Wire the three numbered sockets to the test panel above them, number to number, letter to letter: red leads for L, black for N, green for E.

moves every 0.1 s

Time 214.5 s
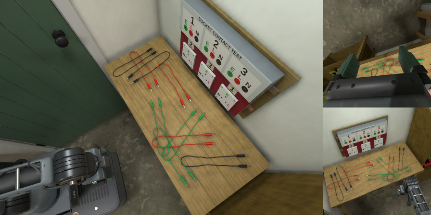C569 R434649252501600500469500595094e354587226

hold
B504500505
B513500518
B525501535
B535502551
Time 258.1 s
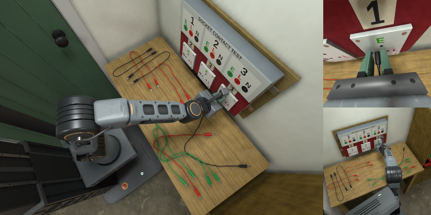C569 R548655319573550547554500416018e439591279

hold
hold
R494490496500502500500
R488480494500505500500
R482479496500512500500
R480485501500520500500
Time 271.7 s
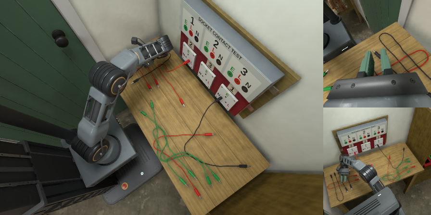C569 R447670379415551485482500598019e445611321

R482519501500476501500
R487521499500484501500
R491522498500492500500
R496514498500497500500
R499505499500499500500
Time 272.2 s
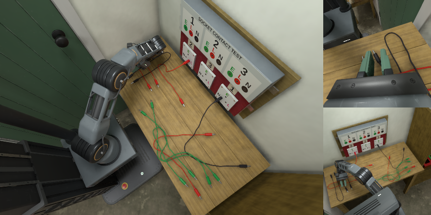C569 R442680378420550467462500592019e443618328

hold
hold
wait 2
R495506496500499500507
R490513493500498500500
R491518494501497500500
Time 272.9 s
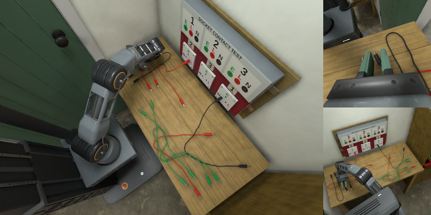C569 R440683376421550466460500592024e442618329

R496521496501497500500
R499518498500498500500
R500511500
R500505501
hold
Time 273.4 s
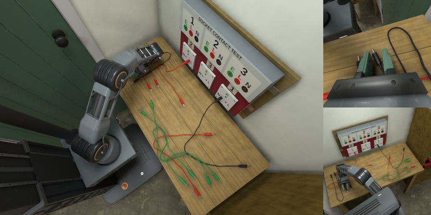C569 R439690375422550463458500591026e443621331

R500501500
hold
R500501500500500500474
hold
hold
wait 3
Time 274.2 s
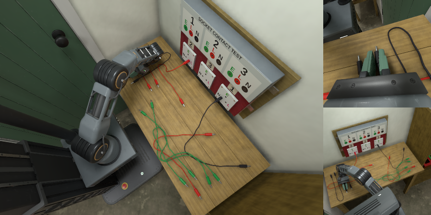C569 R439690375422550463458500591012e443621331

hold
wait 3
R501490499501498499500
R503480496501494498500
R507479489502487497500
R512485484502479496500
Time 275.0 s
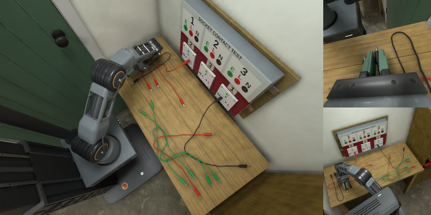C569 R440684373427553457449500586012e441618329

R517489481502474495500
R520491480502471495500
R522492479502470495500
R523492480501470495500
R525491482499470495500
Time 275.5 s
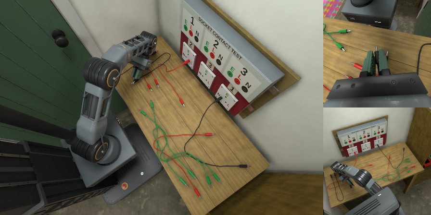C569 R452679363463560429412503548011e437614328

R526491484498469496500
R528490484498469497500
R529490485498470497500
R529489487497470497500
R530489487497469497500
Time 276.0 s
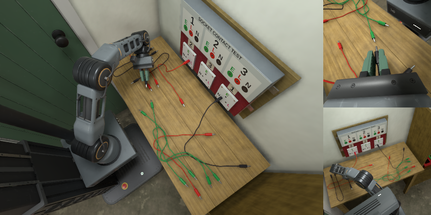C569 R467673355511558419401510493011e432608324

R530489488497469497500
R531489489496469497500
R531489490496470497500
R531488490496470497500
R530488490496470497500
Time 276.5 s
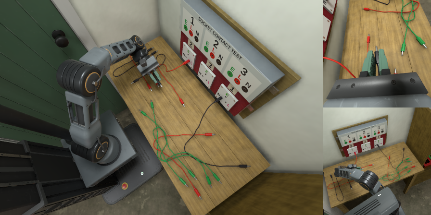C569 R484667349557551435421513440011e428599314

R530488491496469497500
R530488492496470498500
R530488492495470498500
R530489492495470498500
R529489493496470498500
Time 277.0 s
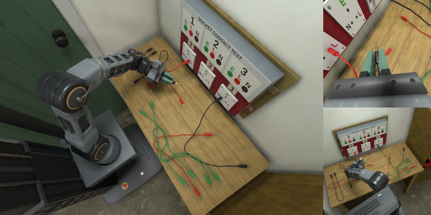C569 R500660345586543473466508406011e424591298

R528489493496470498500
R527490494495470498500
R527490495495469499500
R526490496495470499500
R523491497494473500500
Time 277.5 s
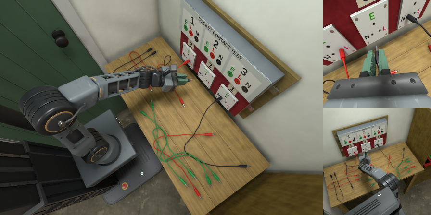C569 R516654343590540520522499402011e421587283

R521494499494476501500
R517496499495481502500
R513500500495487502500
R509505501
R507508502499497500500
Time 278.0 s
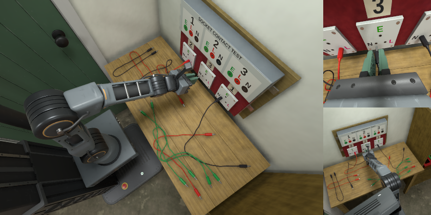C569 R524653343579545541550492414011e424587282

hold
R501501501
hold
hold
R500500500
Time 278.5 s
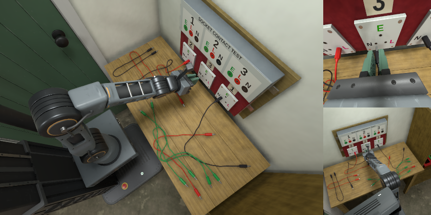C569 R525655344579544542551491414011e426588283

R502501501
R504501502500500501500
R504501503500499501500
R504500503
R505500503
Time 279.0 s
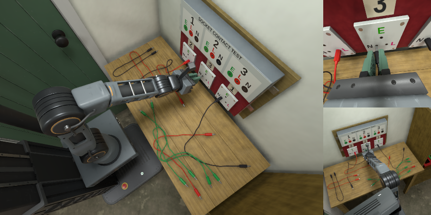C569 R527655345578545543552492415011e427588284

R505500503
R505500503
R505499503
R506499503
R506499504
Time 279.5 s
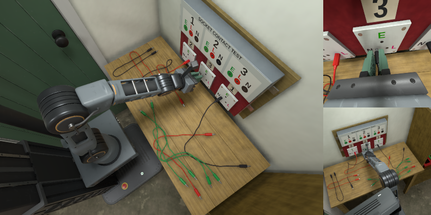C569 R529655346578546543552492415011e429589285

R506499504
R507499504
R508499505
R509499506501500498500
R510498506
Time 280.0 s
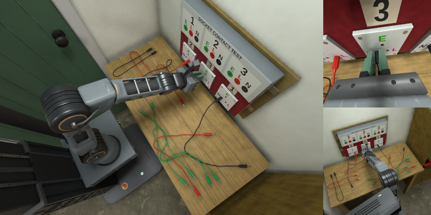C569 R531655347578546543552492415011e431589286

R511498506
R502501501500500500500
R501500501500500499500
hold
R502500501
hold
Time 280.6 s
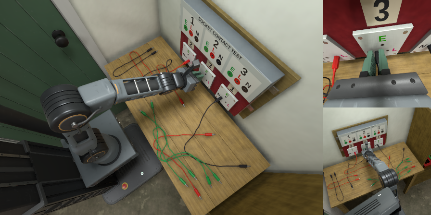C569 R531655347578546543552491415011e431589286

hold
R500500500500500500500
hold
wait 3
R500500500500500500510
R500500500500500500507
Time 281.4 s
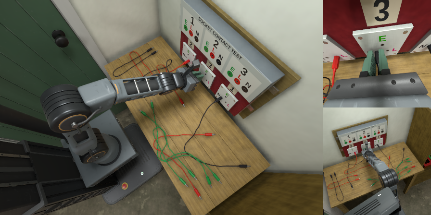C569 R531655347578546543552491415012e431589286

hold
hold
hold
hold
hold
hold
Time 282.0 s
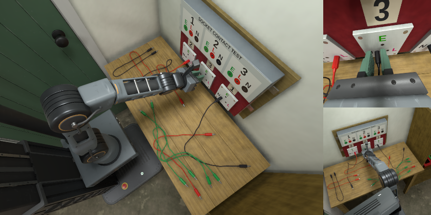C569 R531655347578546543552491415018e431589286

R496493498501501499500
R492487496501502499500
R488483495502504498500
R486483495503507497500
R482487497504512496500
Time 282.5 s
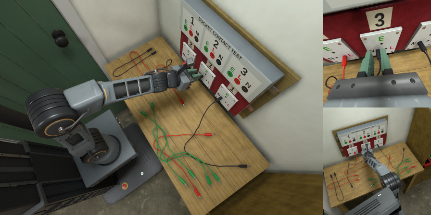C569 R525648345583541538544493410018e424587282

R478492501505517497500
R473497505505522498500
R469501508504526500500
R468507511503529501500
R469510514503529502500
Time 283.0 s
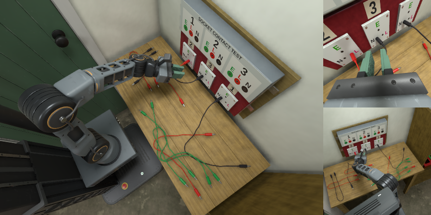C569 R509648349593538499499500400018e421587286

R470512515503529503500
R470514516503529503500
R471517517502529502500
R471519518502529502500
R472520518502528503500
